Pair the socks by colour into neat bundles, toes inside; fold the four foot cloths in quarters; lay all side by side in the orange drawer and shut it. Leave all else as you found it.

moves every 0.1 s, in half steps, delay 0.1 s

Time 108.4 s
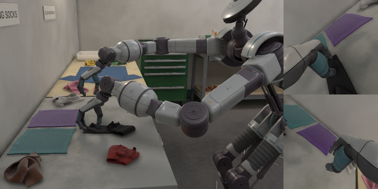C518 R423619641500600500403500474046t521525653i530591655m506591655e537559721 L437642567503600500600497502040t521472653i530411654m506411654e555606502

L506504499t500497500i500505500m500505500
L506504501t500498501
L506504501t500495500i500505500m500505500
L506504499t500493500i500505500m500505500
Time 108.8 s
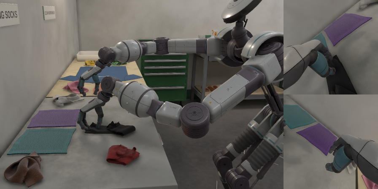C518 R423620641500600500403500474046t521525653i530591655m506591655e537559721 L439642567503600500600497502032t521468653i530416654m506416654e556606501

L506504499t500495500m500506500
Li500505500
L504504498t500496500i500505500m500505500
L504504498t500496500i500505500m500505500
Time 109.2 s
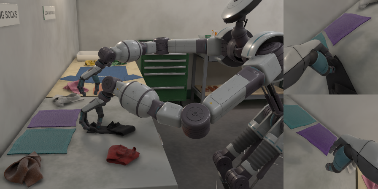C518 R423620641500600500403500474046t521525653i530591655m506591655e537559721 L440642567503600500600497502021t521464653i530422655m506422654e557606500

L504504500t500496500i500505500
L504504500t500495500i500505500m500505500
Lt500495500i500505500
L502504498t500495500i500503500
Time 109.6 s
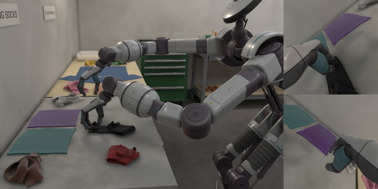C518 R423619641500600500403500474046t521525653i530591655m506591655e537559721 L440642567503600500600497502011t521459654i530428655m506428654e557607500

Lt500494498i500504498m500502499
Lt501484495i500510496m500505498
L502504500t503476491i500516494m500508496
L502504500t503478492m500508497
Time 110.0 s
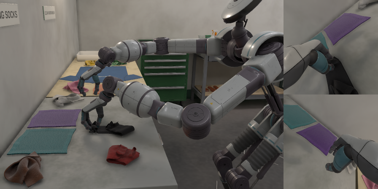C518 R423620641500600500403500474046t521525653i530591655m506591655e537559721 L441642567503600500600497502002t521453652i530432653m506431653e557607500

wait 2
Lt502479492i498514495
hold
Lt502478492
L502504498i500514494m501506498
hold
Li500515494m501507497
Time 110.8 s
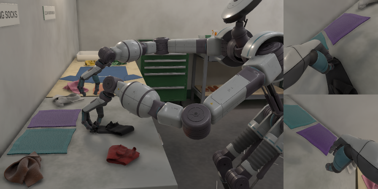C518 R423619641500600500403500474046t521525653i530591655m506591655e537559721 L441642567503600500600497502001t521453652i530433654m506432654e557607500

Lm500507497
hold
Lt503477491
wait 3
L506486501499502506500
L510470499501502512500
